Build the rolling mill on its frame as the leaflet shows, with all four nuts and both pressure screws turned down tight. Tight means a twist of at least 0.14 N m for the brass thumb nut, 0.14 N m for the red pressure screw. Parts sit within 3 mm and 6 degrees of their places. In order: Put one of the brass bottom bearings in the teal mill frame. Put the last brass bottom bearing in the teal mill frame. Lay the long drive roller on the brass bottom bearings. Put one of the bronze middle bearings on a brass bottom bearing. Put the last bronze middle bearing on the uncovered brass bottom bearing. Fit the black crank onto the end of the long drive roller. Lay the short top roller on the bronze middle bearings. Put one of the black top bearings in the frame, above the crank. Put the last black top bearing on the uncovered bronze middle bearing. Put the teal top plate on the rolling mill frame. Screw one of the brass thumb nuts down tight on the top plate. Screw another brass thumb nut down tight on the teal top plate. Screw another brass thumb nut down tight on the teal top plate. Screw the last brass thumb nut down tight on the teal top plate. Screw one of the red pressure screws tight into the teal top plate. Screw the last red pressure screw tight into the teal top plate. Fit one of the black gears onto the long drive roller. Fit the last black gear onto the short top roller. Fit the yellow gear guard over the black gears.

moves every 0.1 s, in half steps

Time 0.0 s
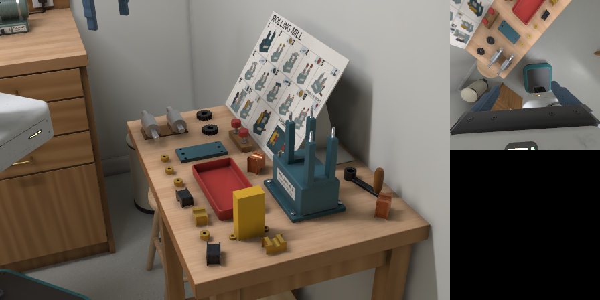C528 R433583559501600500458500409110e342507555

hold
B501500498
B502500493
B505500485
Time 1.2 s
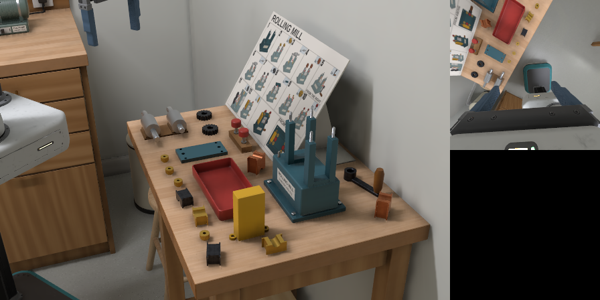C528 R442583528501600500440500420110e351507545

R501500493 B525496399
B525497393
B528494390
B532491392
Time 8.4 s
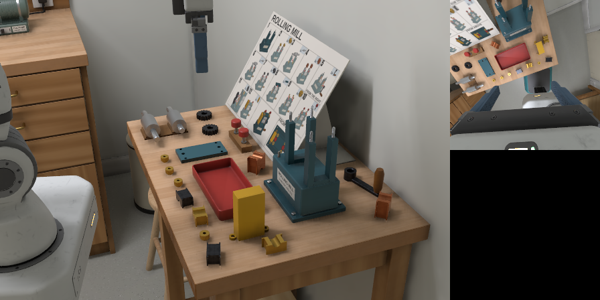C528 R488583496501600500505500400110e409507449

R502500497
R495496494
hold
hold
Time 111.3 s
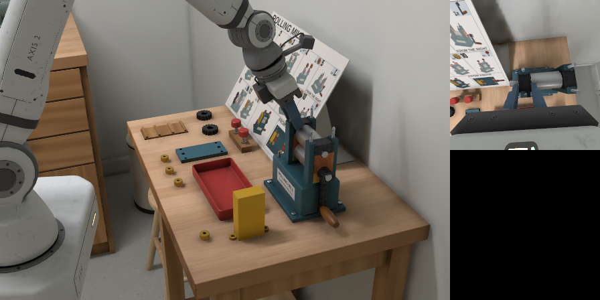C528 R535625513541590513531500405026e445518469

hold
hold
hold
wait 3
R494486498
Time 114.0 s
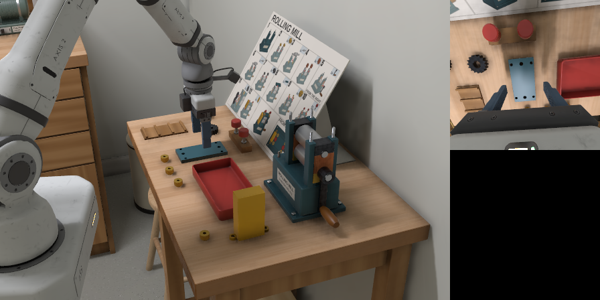C528 R482659558501600500531500405077e444535504

R498530503
R500514500
hold
R500500500
hold
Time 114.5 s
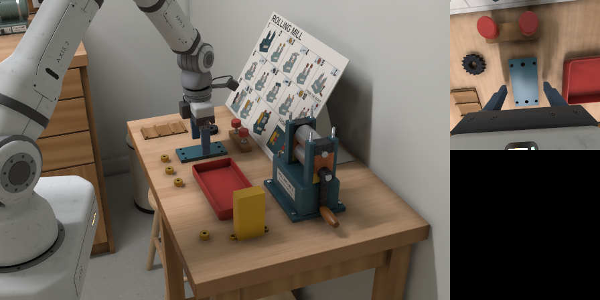C528 R482663558501600501532500405077e445537506

R500500500499500502500
hold
hold
hold
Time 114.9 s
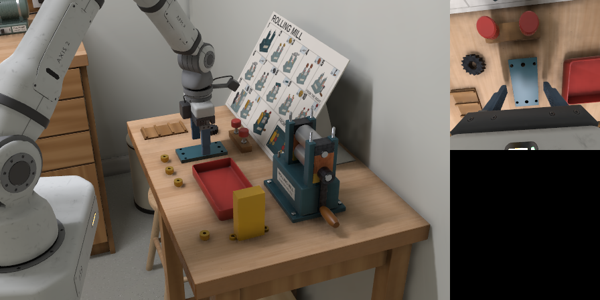C528 R482663559500600500532500405077e446537506

R500512500
R500522500
R500528500
R500520500
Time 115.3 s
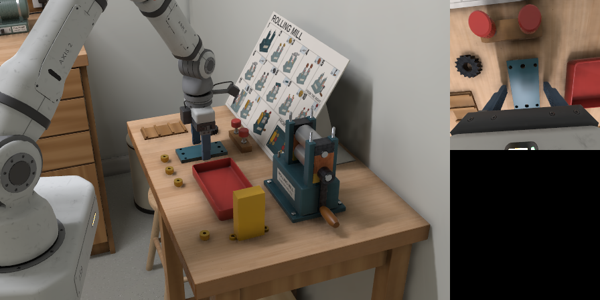C528 R482667559500600500532500405077e447539507

R498512499
hold
hold
R500500500500500500460
R500500500500500500460
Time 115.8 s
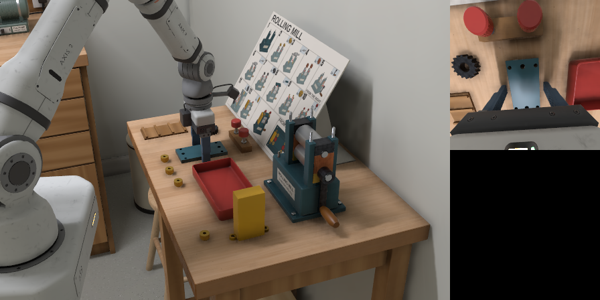C528 R482668558500600500532500405077e447540508

R501500498500500500460
R501498498500500500460
R500498500500500500460
R500498500501500498490
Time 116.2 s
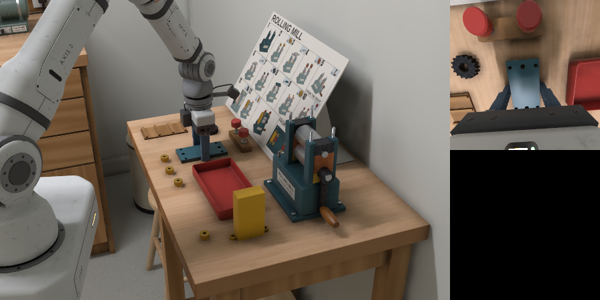C528 R482668558500600500532500405060e447540508

R500498500501500498490
R500500500500500500490
hold
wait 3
R500482500
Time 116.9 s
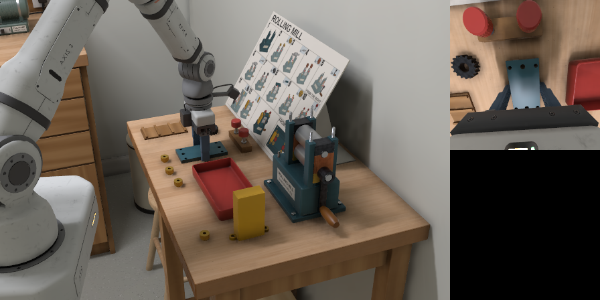C528 R482668558500600500532500405060e447540508

R503464500
R509436492501494498500
R518414481500488500500
R530402468500476500500
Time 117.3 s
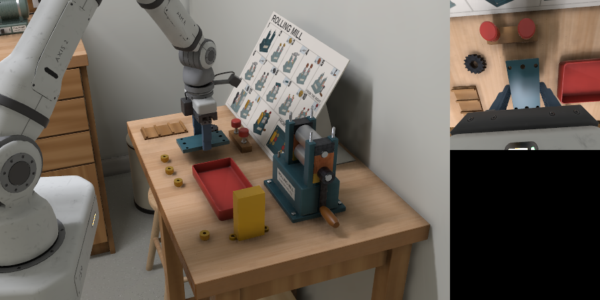C528 R483658557501600500535500406060e445534502

R543400457500464500500
R550402448500450500500
R554406443500442500500
R558410441500440500500
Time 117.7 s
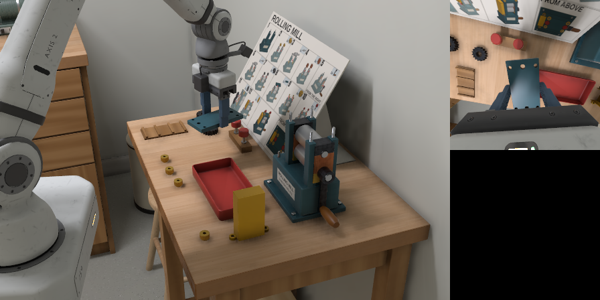C528 R493638547500600501563500422060e443526490

R562416439500440500500
R566420437498438499500
R567424433498438499500
R571428431498438499500
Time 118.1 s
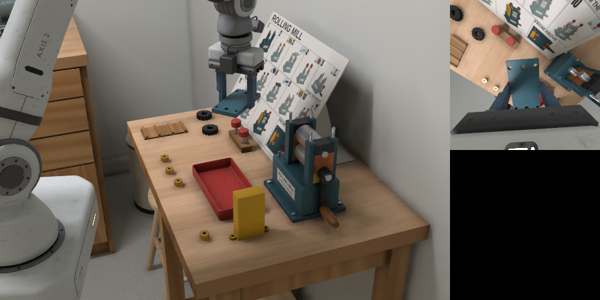C528 R506623534500600500590500456060e444521480

R574434428500440500500
R576442428500440500500
R579448427500440500500
R582456427498440499500
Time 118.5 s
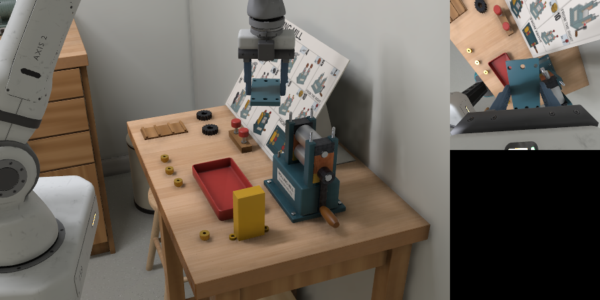C528 R521611519500600500600500497060e448520473

R583466425498444499500
R578482432498458499500
R569500440500472500500
R549524460500484500500
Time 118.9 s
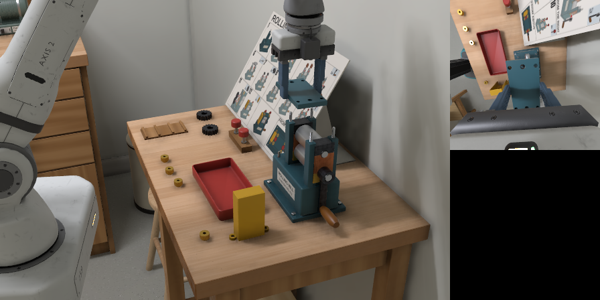C528 R537607506500600500596500528060e456524469

R528540476501490498500
R510540490
R501530498
hold
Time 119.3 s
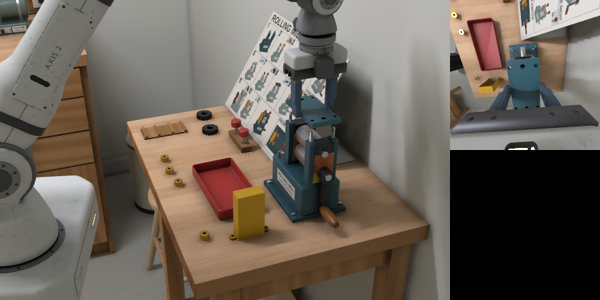C528 R541615502501600500595499532060e460526469

R497502500
hold
hold
hold
R500498500
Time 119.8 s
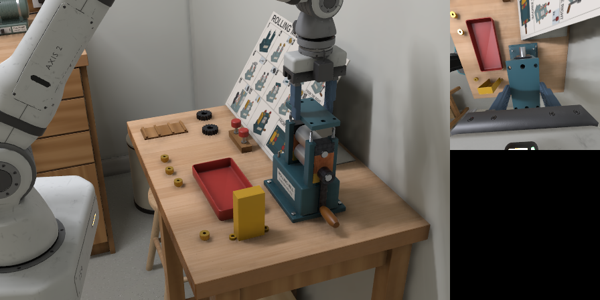C528 R541616502501600500595499532060e460526469

R498502499499500502500
R498506499
R498508499
R500508500
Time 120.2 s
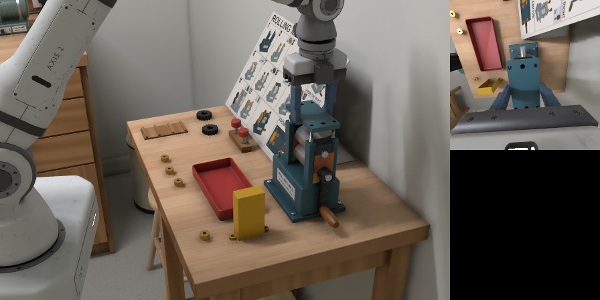C528 R541617502500600499595500532060e461527469

R500506500
R500506500
R498506499
R498506499
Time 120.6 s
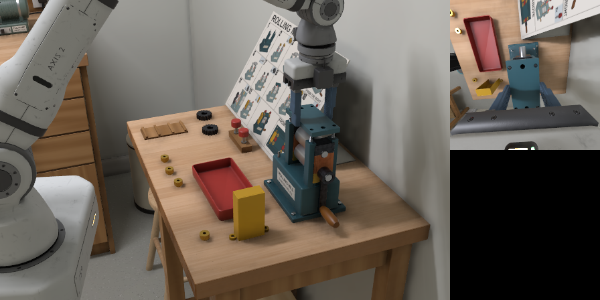C528 R541620502500600499595500532060e461528470

R498506499
R500506500
R500506500
R500506500
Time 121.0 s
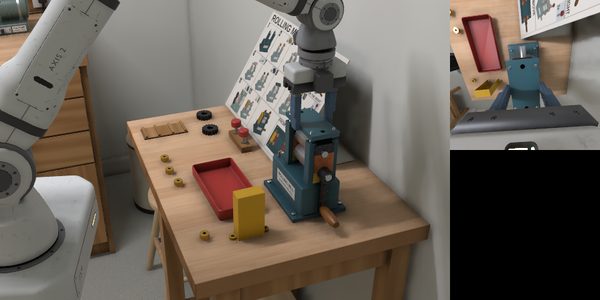C528 R541622502500600499595500532060e462528470

R498508499
hold
R498500499
hold
R499498502
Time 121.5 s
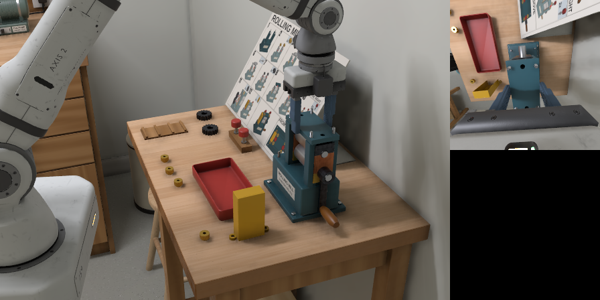C528 R541623502500600500595500532060e462528470

hold
R499500502500500500510
R498500499500500500508
hold
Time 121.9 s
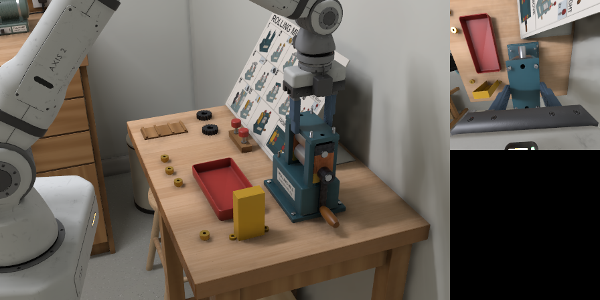C528 R541623502501600500595499532066e462528470

hold
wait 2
R500484500
R498468503
R487454513500498500500
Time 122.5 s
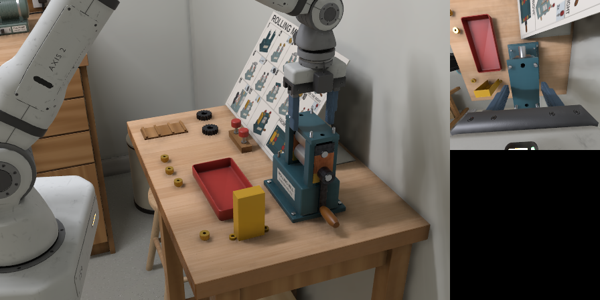C528 R541620502500600500595500532068e461528470

R472454524500494500492
R448468541500488500500
R427484552500480500485
R409502559500470500500
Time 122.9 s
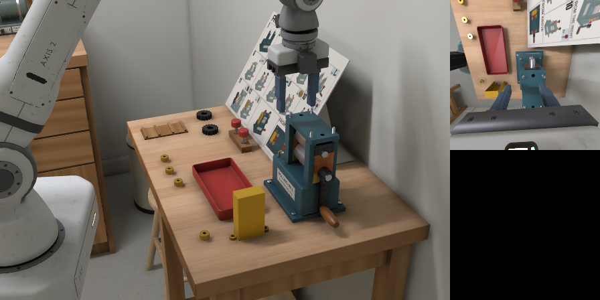C528 R532614510501600500592500539054e454523471

R403514556500462500492
R401524552502460501500
R401530550502458501492
R402538545502458501500
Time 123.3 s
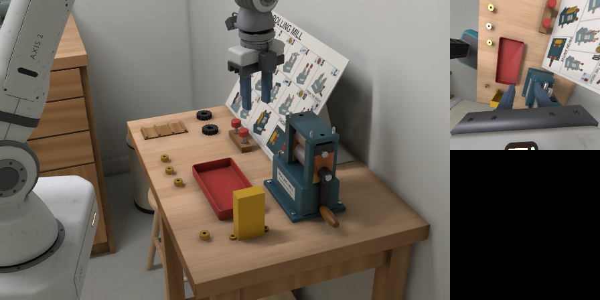C528 R512618521501600500578499563038e443519473

R400544541499458502500
R402548538499460502500
R405554535502460501500
R408560530502458501500
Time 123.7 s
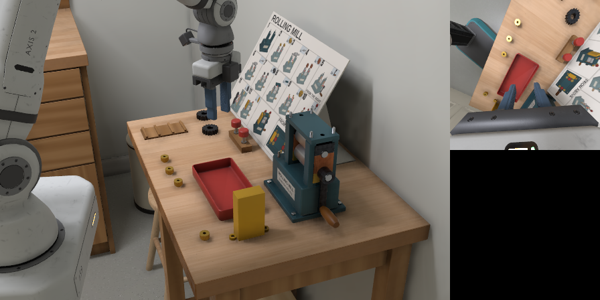C528 R492628529501600500556500583038e437517476

R409564526502458501500
R413570524500460500500
R417576522500462500500
R425580518500466500500
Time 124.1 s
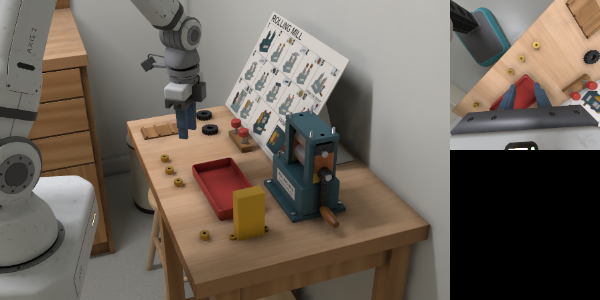C528 R474643534501600500531500595038e434518483

R436580514502474501500
R454574507502484501500
R472564504
R486548502500498500500
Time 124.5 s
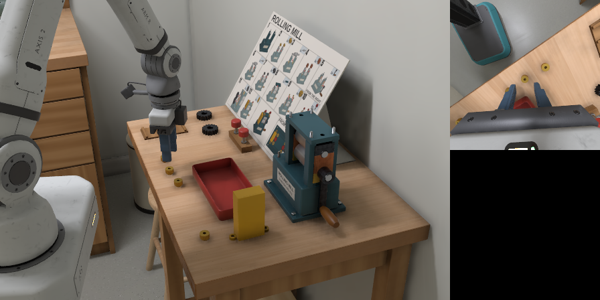C528 R464658536501600500518500598038e435523492

R494532501
R498516499
hold
R500500500
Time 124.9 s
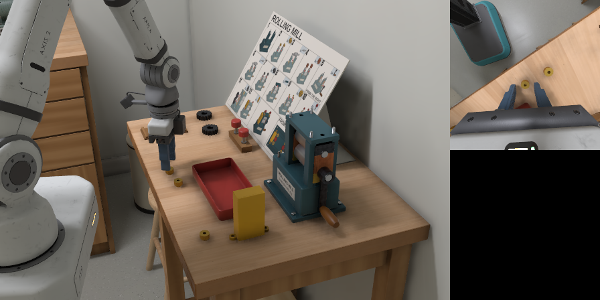C528 R464662536501600500518500598038e436525495

hold
hold
R500512500
R502524501
R502528501
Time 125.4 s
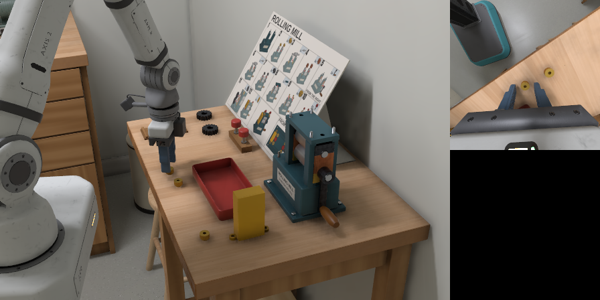C528 R464665536501600500518500598038e437527496

R500522500
R498512499
hold
R500500500
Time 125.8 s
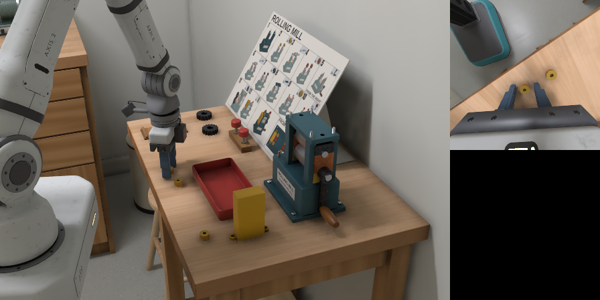C528 R464668536501600500518500598038e439528498

R500500500500500500462
hold
hold
hold
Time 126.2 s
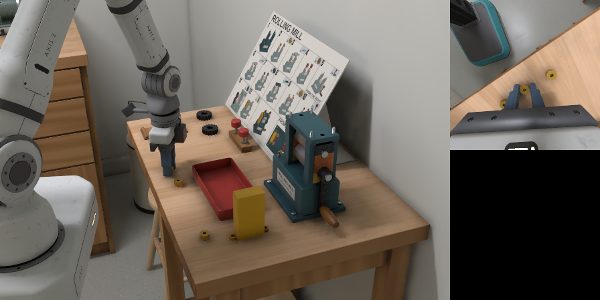C528 R464668536501600500518500598019e439528498

hold
hold
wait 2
R500486500
R503468500
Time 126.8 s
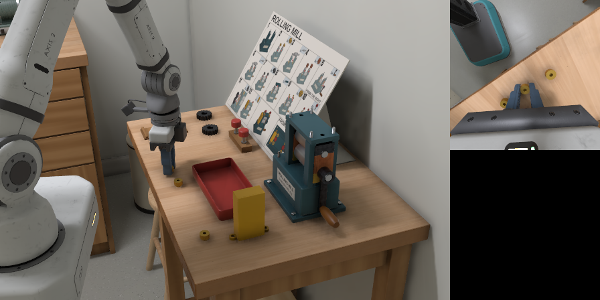C528 R464666536501600500518500598018e438528498

R514448495
R530436490500498500500
R555432484500496500500
R576432478500494500500
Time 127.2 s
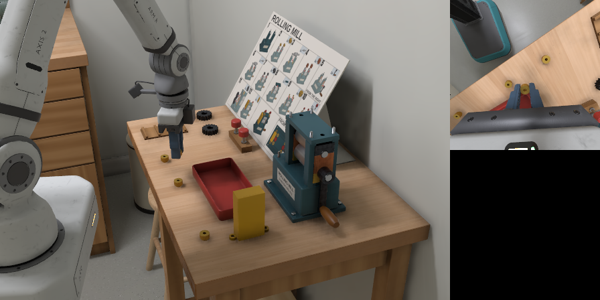C528 R469655534501600500516499599018e436522489

R586434473500494500500
R588438472500494500500
R588440472500492500500
R588440472500492500500
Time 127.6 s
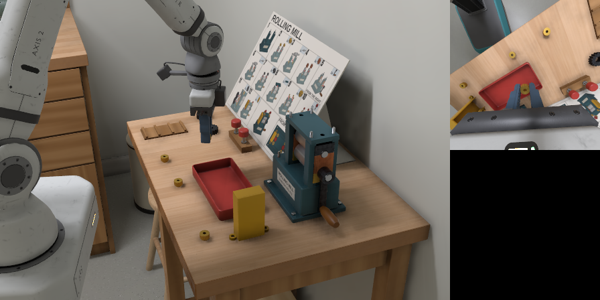C528 R489641528500600501511499599018e440520481

R587438469498492499500
R587438469498492499500
R585436469498492499500
R585436469500492500500
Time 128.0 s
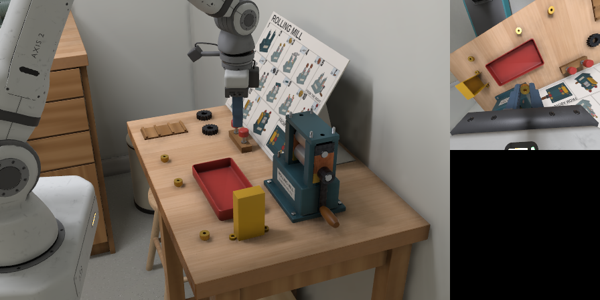C528 R507628522500600500505500600018e443519476

R585434469500492500500
R580434468500492500500
R575436472498494499500
R566444473498496499500
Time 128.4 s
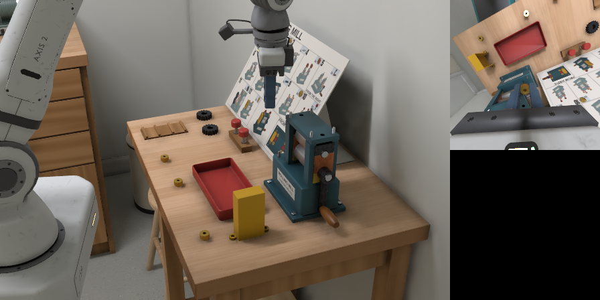C528 R521616516500600500500500600018e448521472

R556458477
R546474480500498500500
R531498486
R519520492
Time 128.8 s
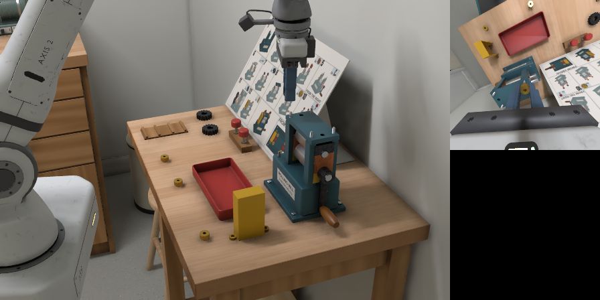C528 R531611512500600500499500600018e453523471

R508528496
R501526498
R498516499
hold
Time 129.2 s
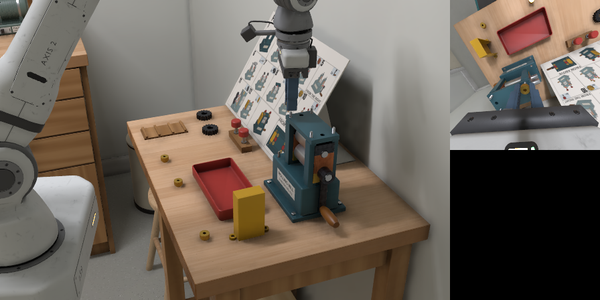C528 R532615512500600500499500600018e455524472

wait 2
R500500500501500498500
R500504500
R500508500500500497500
R500510500
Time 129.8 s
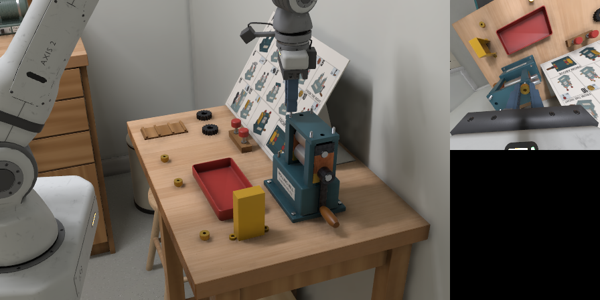C528 R531616512501600500499500600018e454524472

R500510500
R498510499
R498510499
R500510500
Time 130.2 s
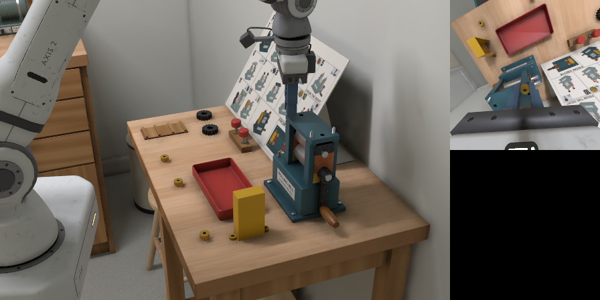C528 R531618512502600500499500600018e455524472

R500506500
R500502500
R500500500
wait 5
R500500500500548500500
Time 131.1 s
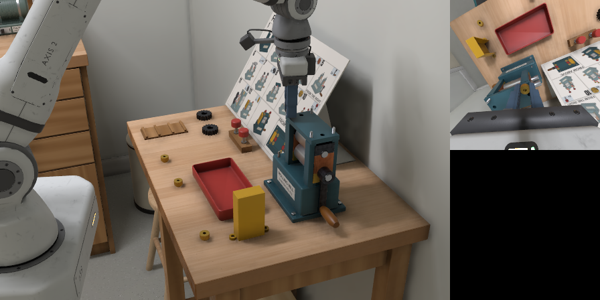C528 R531619512502600500499500600018e455524472

R502500501500596500500
R502500501500620500500
R502500501502622501500
R502500501502622501500
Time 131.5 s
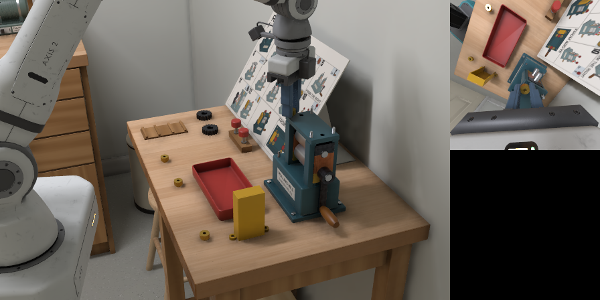C528 R532619512501600500567499575018e455525473

R502500501500622500500
R501500498500624500500
R501500498501624498500
R501500498501622498500
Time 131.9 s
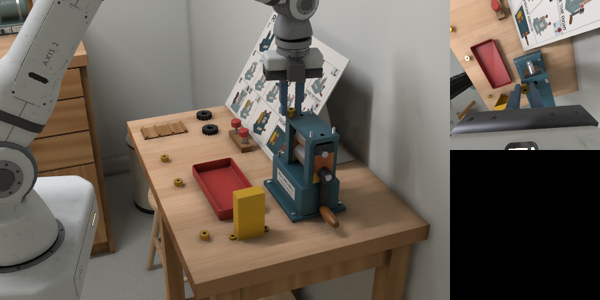C528 R532619512501600500600499498018e456525473

R501500498500622500500
R501500498500624500500
R500500500500624500500
R500500500500622500500
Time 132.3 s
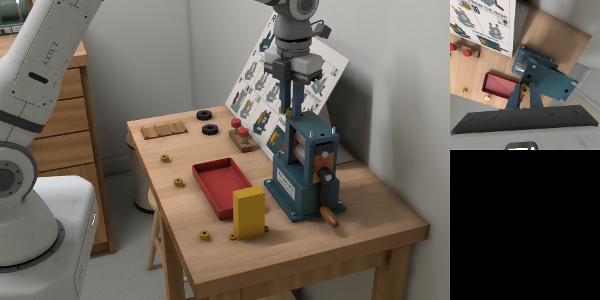C528 R532619512501600500564500423018e456525473

R500500500500622500500
R500500500500622500500
R500500500501622498500
R500500500501622498500
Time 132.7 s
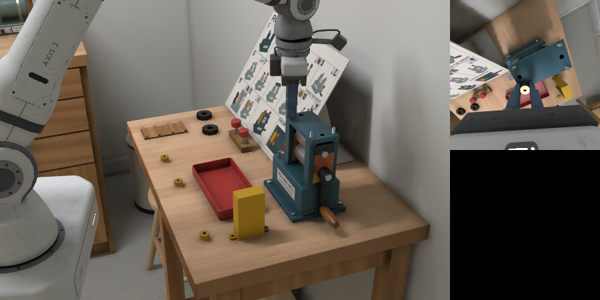C528 R532619512501600500484500401018e456525473

R500500500500622500500
R500500500500622500500
R500500500500622500500
R500500500500622500500
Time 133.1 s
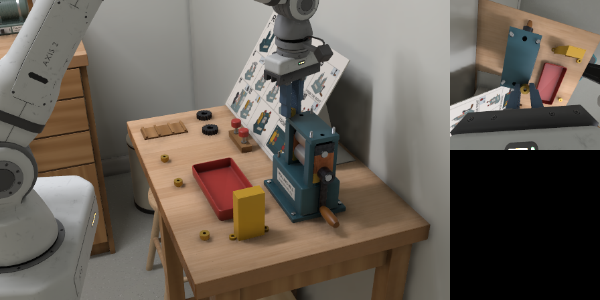C528 R532619512501600500421501439018e456525473

R500500500500624500500
R500500500500624500500
R500500500500622500500
R500500500500622500500
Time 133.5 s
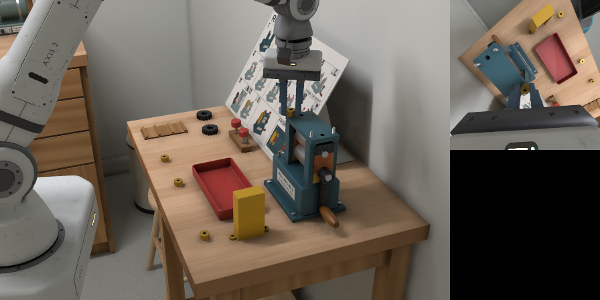C528 R532619512500600500405500530018e456525473

R500500500500606500510
R500500500500526500509
R500500500500436500500
R500500500500384500500
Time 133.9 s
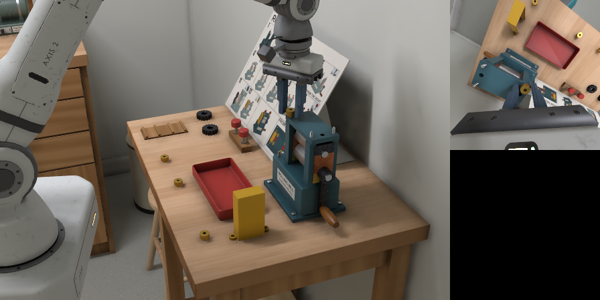C528 R532619512500600500414500551027e456525473

R500498500500372500500
R500498500500372500500
R500500500500372500500
R500500500500372500500
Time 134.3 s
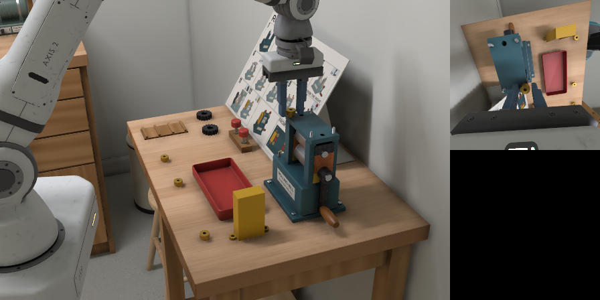C528 R532619512501600500406501465027e456525473

R500500500500372500500
R500500500500372500500
R500500500500374500500
R500498500500374500500
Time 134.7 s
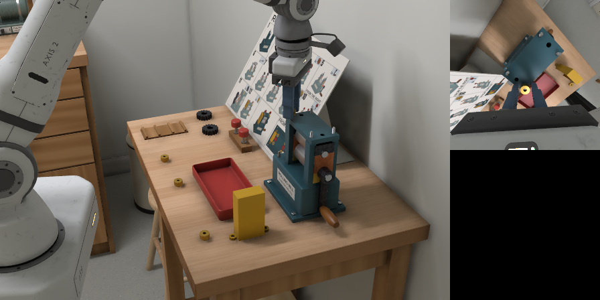C528 R532619512501600500469500405027e456525473

R500498500500372500500
R500500500500372500500
R500500500500372500500
R500500500500372500500
